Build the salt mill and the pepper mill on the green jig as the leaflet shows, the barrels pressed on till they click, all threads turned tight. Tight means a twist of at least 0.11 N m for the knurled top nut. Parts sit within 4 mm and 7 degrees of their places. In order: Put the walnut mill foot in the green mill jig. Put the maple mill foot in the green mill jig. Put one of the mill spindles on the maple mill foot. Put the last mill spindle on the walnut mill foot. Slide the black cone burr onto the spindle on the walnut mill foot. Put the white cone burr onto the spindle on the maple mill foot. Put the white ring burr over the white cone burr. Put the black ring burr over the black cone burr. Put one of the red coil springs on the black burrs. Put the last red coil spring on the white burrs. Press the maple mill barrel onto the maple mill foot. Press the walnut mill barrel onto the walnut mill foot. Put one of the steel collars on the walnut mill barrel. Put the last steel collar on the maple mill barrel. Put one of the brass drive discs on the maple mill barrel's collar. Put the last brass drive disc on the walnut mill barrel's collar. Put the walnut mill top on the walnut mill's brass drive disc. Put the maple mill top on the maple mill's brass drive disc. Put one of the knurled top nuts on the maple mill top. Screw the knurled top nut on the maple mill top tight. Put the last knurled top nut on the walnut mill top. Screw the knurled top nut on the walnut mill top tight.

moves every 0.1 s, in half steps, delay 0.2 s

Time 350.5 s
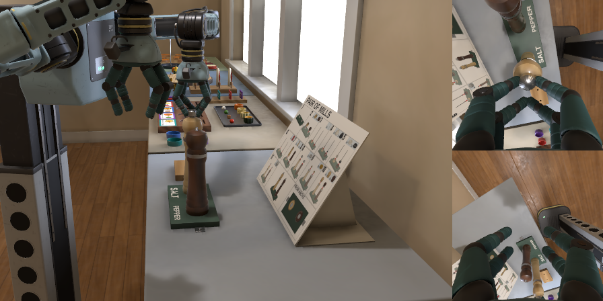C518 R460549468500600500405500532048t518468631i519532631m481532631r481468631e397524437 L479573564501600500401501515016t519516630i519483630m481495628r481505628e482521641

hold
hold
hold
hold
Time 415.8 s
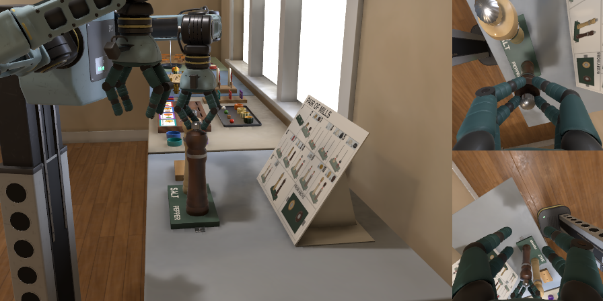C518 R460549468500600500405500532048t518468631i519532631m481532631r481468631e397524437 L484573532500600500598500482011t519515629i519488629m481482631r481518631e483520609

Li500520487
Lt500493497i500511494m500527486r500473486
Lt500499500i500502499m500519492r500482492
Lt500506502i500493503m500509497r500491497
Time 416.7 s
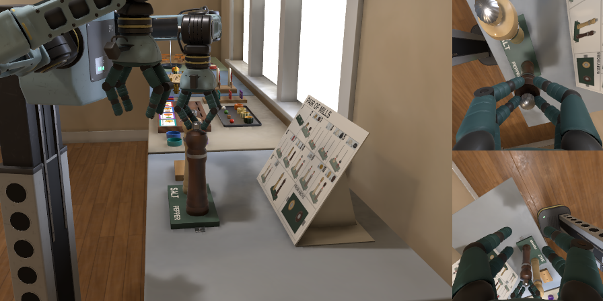C518 R460549468500600500405500532048t518468631i519532631m481532631r481468631e397524437 L484573532500600500598500482011t519515629i519488628m481482631r481518630e483520609

Lt500486493i500520488r500466480
Lt500493497i500510494m500527486r500473486
Lt500500501i500501499m500518492r500482492
Lt500506502i500492503m500509497r500491497
Lt500509503i500487505m500503499r500498499
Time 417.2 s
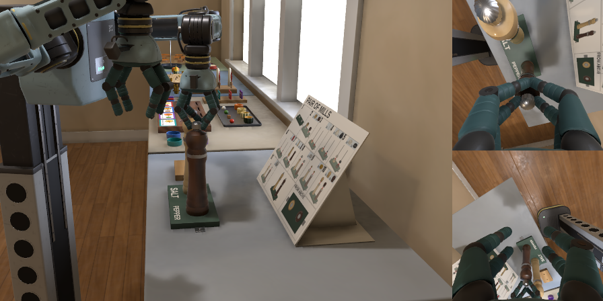C518 R460549468500600500405500532048t518468631i519533631m481532631r481468631e397524437 L484573532500600500598500482000t519508626i519497624m481483630r481517630e483520609

Lt500508503r500497499
Lt500496499i500505498m500517494r500484494
Lt500483492i500523487m500530485r500470485
Lt500479489i500529482m500535479r500465479
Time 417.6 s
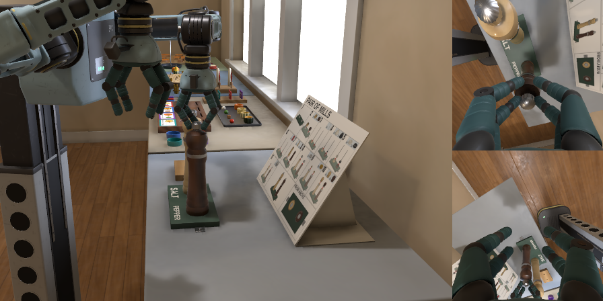C518 R460549468500600500405500532048t518468631i519532631m481532631r481468631e397524437 L484573532500600500598500482014t519516630i519487629m481482631r481518631e483520609

Lt500486493i500520488m500534480r500465480
Lt500493497i500510495m500527486r500473486
Lt500500501i500501500m500518492r500482492
Lt500506502i500492503m500509497r500491497
Lt500509503i500487505m500503499r500497499
Lm500503499
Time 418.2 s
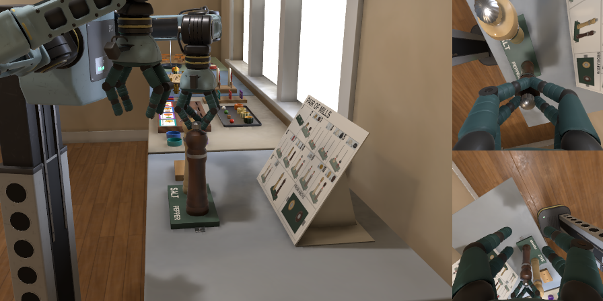C518 R460549468500600500405500532048t518468631i519532631m481532631r481468631e397524437 L484573532500600500598500482000t519508627i519497625m481483630r481517630e483520609

Lt500496499i500505498m500516494r500483494
Lt500484492i500523487m500530485r500470485
Lt500479489i500529482m500535479r500465479
Lt500486493i500520487r500466480
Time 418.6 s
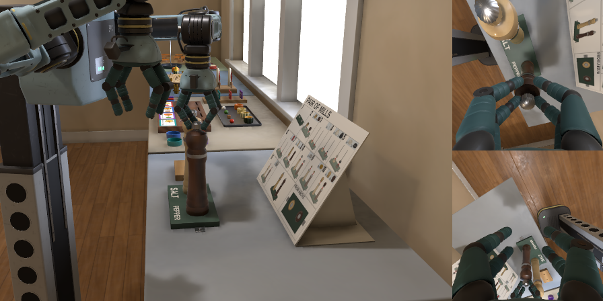C518 R460549468500600500405500532048t518468631i519532631m481532631r481468631e397524437 L484573532500600500598500482006t519513629i519490627m481483631r481517630e483520609

Lt500494497i500510494m500527486r500473486
Lt500500501i500501499m500518492r500482492
Lt500506503i500492504m500509497r500492497
Lt500510503i500487505m500503499r500498499
Lt500508503i500489505
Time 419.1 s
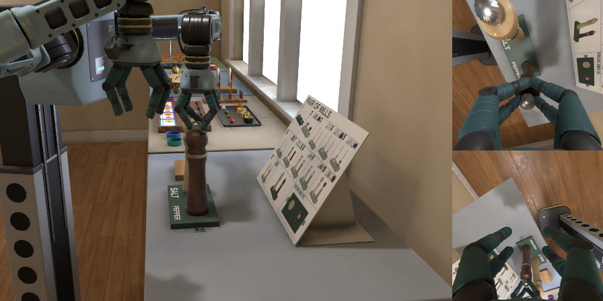C518 R460549468500600500405500532048t518468631i519533631m481532631r481468631e397524437 L484573532500600500598500482000t519509627i519496624m481483630r481517630e483520609

Lt500496499i500506498m500516494r500483494
L499498502500512500500t500483492i500523487m500529485r500470485
L504498501500534500500t500479489i500529482m500535480r500465480
L509498499500568500500t500486492i500520487
